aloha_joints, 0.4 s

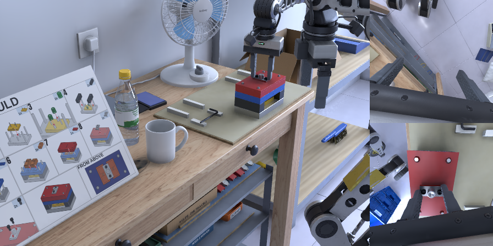R joints 94 70 -93 125 -89 90 -9, 352 -271 123, 0 0 -100, 90 -44 0, 40. L joints -24 131 46 119 129 -84 52, 339 220 282, 0 0 -100, 0 100 0, 110. Torso joints 332. Base. Camera 668 1278 754, -5 -89 -46, -100 5 0
[-0.425, 2.293, 0.808, 2.074, 2.255, -1.463, 0.904, 1.00, 1.639, 1.223, -1.627, 2.182, -1.548, 1.565, -0.154, 0.37, 0.332, 0.000, 0.000, 0.000]

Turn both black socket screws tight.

[-0.422, 2.295, 0.812, 2.068, 2.260, -1.470, 0.901, 1.00, 1.697, 1.223, -1.681, 2.180, -1.531, 1.554, 0.418, 0.26, 0.329, 0.000, 0.000, 0.000]
